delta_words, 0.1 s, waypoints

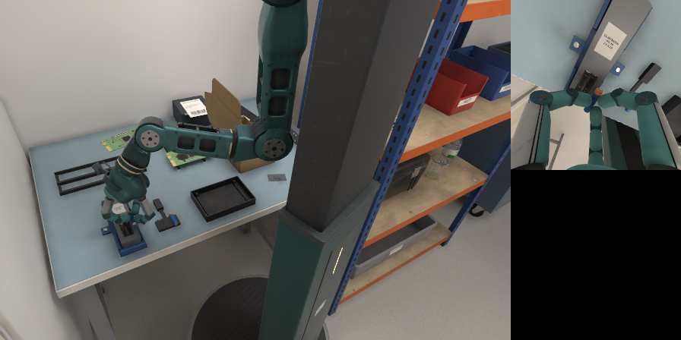R -254 670 595, 0 100 -1, 86 0 51, 11, tips 0 -16 137, 11 6 136, -11 7 136. Base. Camera 1555, 5 64 77, 100 -7 0

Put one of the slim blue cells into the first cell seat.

R left 13 down 3 near 7 tipaway 0 close 11t500504498i497498498m503498498 B501500499
